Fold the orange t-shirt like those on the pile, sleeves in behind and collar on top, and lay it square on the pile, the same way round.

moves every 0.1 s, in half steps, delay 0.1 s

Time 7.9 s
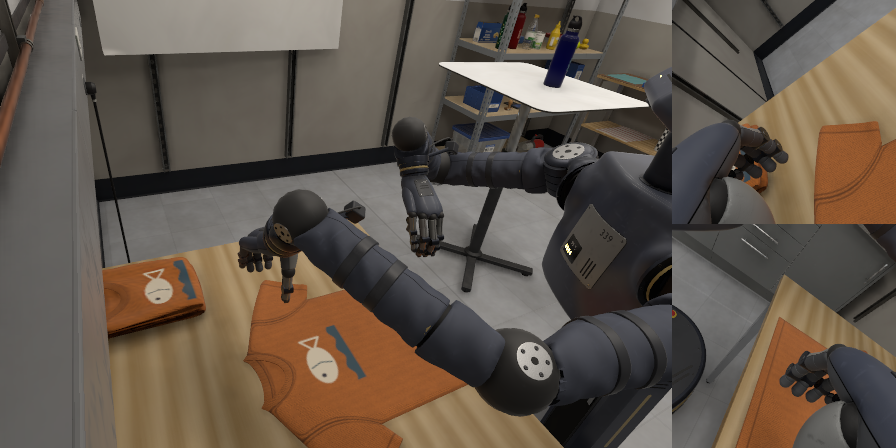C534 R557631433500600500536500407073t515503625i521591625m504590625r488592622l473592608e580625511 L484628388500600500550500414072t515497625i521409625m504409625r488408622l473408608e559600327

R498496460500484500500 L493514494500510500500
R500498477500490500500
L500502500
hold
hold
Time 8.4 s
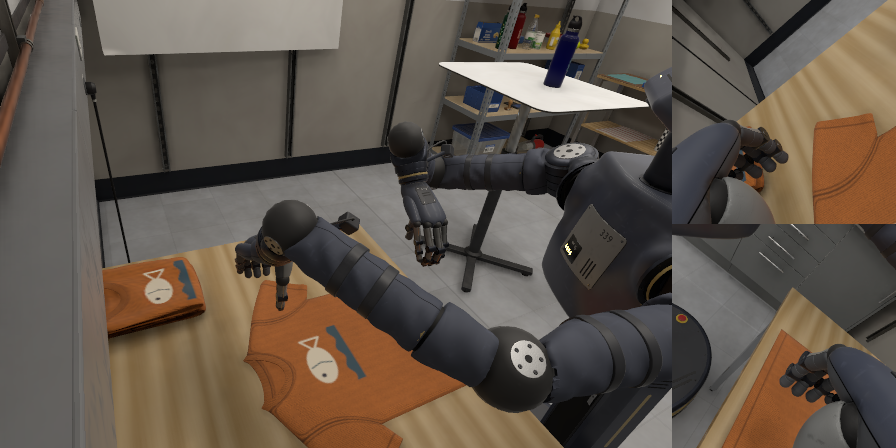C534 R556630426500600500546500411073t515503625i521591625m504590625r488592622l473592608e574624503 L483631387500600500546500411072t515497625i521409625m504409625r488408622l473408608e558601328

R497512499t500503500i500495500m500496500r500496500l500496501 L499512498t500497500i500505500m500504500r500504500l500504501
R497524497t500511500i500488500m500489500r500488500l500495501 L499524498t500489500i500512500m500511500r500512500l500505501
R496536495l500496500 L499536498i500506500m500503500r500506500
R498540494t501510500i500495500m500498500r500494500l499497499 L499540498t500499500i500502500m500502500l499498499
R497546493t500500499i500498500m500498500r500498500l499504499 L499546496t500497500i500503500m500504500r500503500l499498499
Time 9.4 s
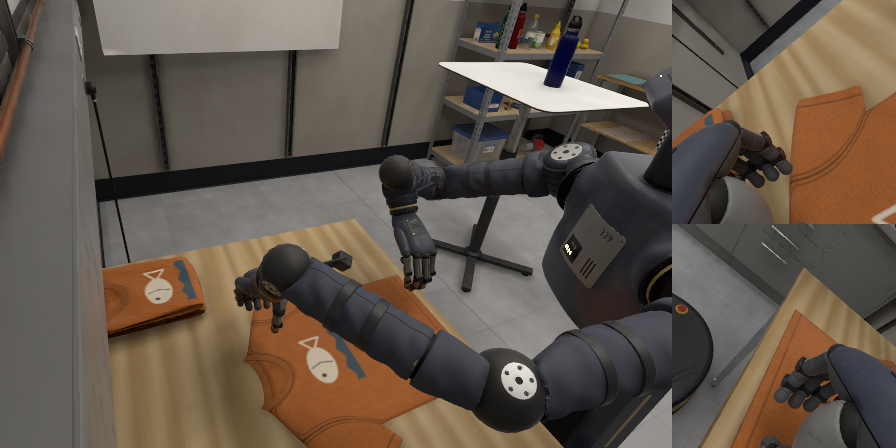C534 R554649424500600500545500411038t515522624i521574625m504577625r488580622l472583609e578633503 L482649386500600500546500411043t515481624i521424625m504422625r488420622l473417610e560610327

R497536493l501499500 L499538498m500499500l500501500
R498530494 L497530499
R499518498 L500516500
hold
hold
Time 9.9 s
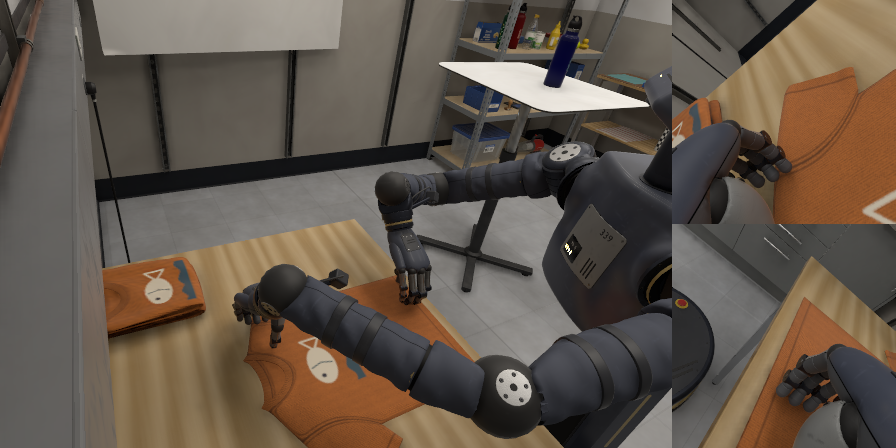C534 R554657422500600500545500411050t515514624i521579625m504579625r488580622l473582609e580637502 L482657386500600500546500411049t515485624i521421625m504421625r488420622l472418609e560614328

hold
R500504500 L500504500
R500508500 L500510500
R500512500 L500512500
R500510500 L500510500
R502506499 L500506500
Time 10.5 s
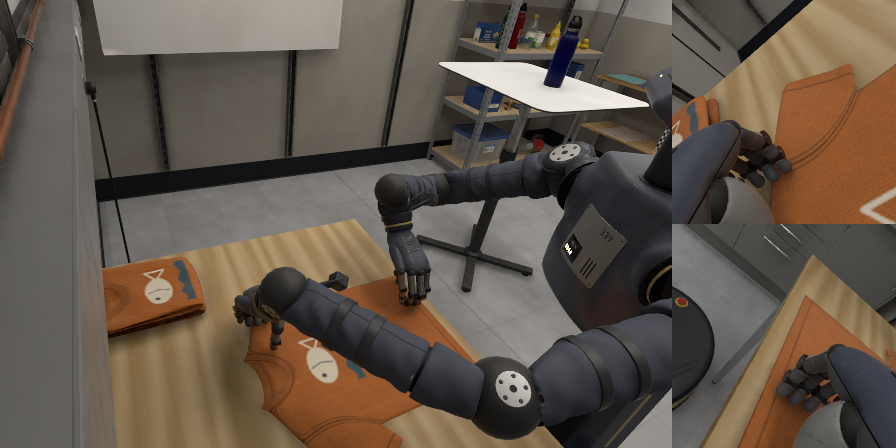C534 R554658422500600500545500411050t515514624i521579625m504579625r488580622l473582609e581637502 L482658386500600500546500411049t515485624i521421625m504421625r488420622l472418609e561614328

hold
hold
hold
R500502500 L500502500
R500506500 L500506500
hold
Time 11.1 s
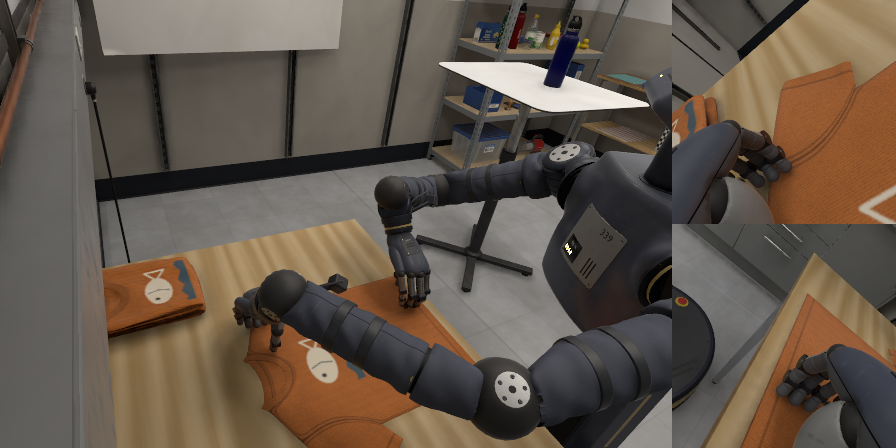C534 R554659422500600500545500411050t515514624i521579625m504579625r488580622l473582609e581638503 L482659386500600500546500411049t515485624i521421625m504421625r488420622l472418609e561615328

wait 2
R500504500 L500502500
Rm500501500 L500504500
hold
Rt500501500 Lm500499500
Ri500501501 L500504500
Li500499501
R500504500t500505500i500496500m500497500r500496500l500495500 Lt501496501i500504501m500503501r500504500l500503500
Ri500494500m500496500r500495500 L501504497t500495500i500505500m500504500r500505500l500504500
R501504497t500505500m500495500r500495500l500495500 L502504495i500506499m500505500r500505500l500504500
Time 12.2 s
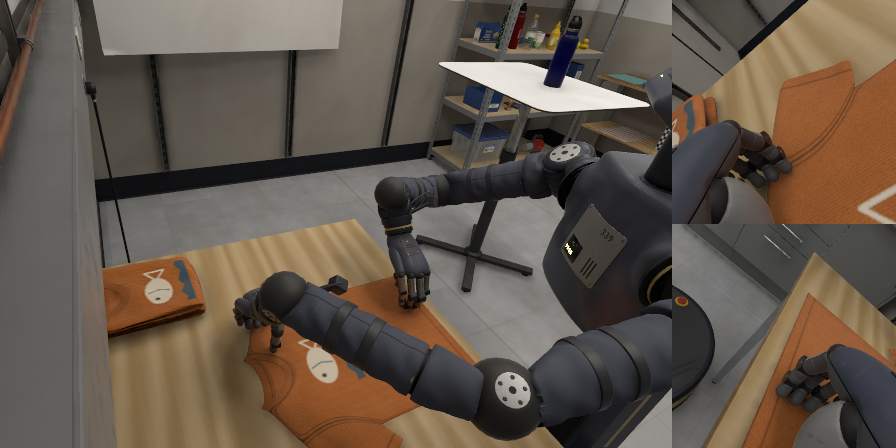C534 R554660422500600500545500411049t515515624i521578626m504579625r488579622l473581609e582638503 L482660386500600500546500411048t515485624i521422626m504421625r488421622l472419609e561615328

R502504495t500505500i500494500m500496500r500495500l500495500 L502504495t500496500i500507500m500505500r500505500l500504500
R502504495i500494500m500496501r500495500l500495500 L502504495t500496500i500505500m500505500r500505500l500504500
R502504495t500504500i500494500m500496501r500495500l500495500 L504504492i500505500m500505500r500505500l500504500
R502504495t500505500i500494500m500495500r500495500l500495500 L504504492t500496500i500506500m500505500r500505500l500504500
R502504495t500505500i500493500m500494500r500495500l500495500 L504504492t500496500i500506500m500505500r500505500l500504500
